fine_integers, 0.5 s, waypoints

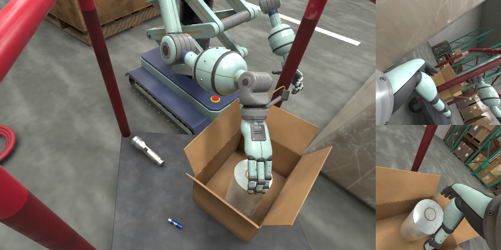R 661 -396 413, 3 -3 -100, 77 -63 5, 96, tips 15 -24 116, 21 118 117, 4 119 118, -12 119 114. L 466 106 338, -11 -98 17, -99 11 3, 96, tips 15 12 123, 21 -106 124, 4 -106 125, -13 -107 122. Camera 777 -740 935, -49 45 -75, 66 75 1
66091,-39575,41322,28013,13239,245,9600,1505,-2425,11572,2112,11755,11681,382,11881,11808,-1221,11889,11405,46589,10622,33761,10220,-11017,11746,9600,1505,1196,12310,2111,-10563,12425,396,-10617,12531,-1256,-10692,12153

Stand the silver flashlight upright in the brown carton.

56143,-44609,47826,28528,11346,-1815,9600,1464,-2487,11529,2117,11740,11690,382,11879,11813,-1224,11919,11383,46586,10613,33767,10220,-11026,11752,9600,1504,1196,12310,2112,-10563,12425,396,-10616,12531,-1257,-10692,12153
